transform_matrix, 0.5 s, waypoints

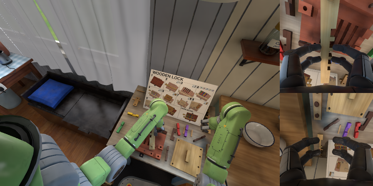R 488 -301 962, 17 -4 -98, 1 100 -4, 30, tips 18 -23 130, 18 23 131, -18 23 131, -18 -23 130. L 448 19 883, 0 4 -100, -18 98 3, 25, tips 18 22 130, 18 -20 129, -18 -21 130, -18 21 130. Base. Camera 107 17 1661, 61 15 -78, 24 -97 0
right matrix: -0.986 0.006 0.167 0.488 -0.001 0.999 -0.043 -0.301 -0.168 -0.043 -0.985 0.962; gripper: 0.030; thumb: 0.018 -0.023 0.130; index: 0.018 0.023 0.131; middle: -0.018 0.023 0.131; ring: -0.018 -0.023 0.130
left matrix: -0.984 -0.176 0.000 0.448 -0.176 0.984 0.036 0.019 -0.006 0.035 -0.999 0.883; gripper: 0.025; thumb: 0.018 0.022 0.130; index: 0.018 -0.020 0.129; middle: -0.018 -0.021 0.130; ring: -0.018 0.021 0.130
base: 0.000 0.000 0.000

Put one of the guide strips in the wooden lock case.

right matrix: -0.986 0.007 0.168 0.488 -0.001 0.999 -0.045 -0.300 -0.168 -0.044 -0.985 0.962
left matrix: -0.826 0.562 0.041 0.402 0.563 0.825 0.053 0.039 -0.004 0.067 -0.998 0.883; gripper: 0.010; thumb: 0.018 0.013 0.126; index: 0.018 -0.005 0.122; middle: -0.018 -0.003 0.121; ring: -0.018 0.003 0.121
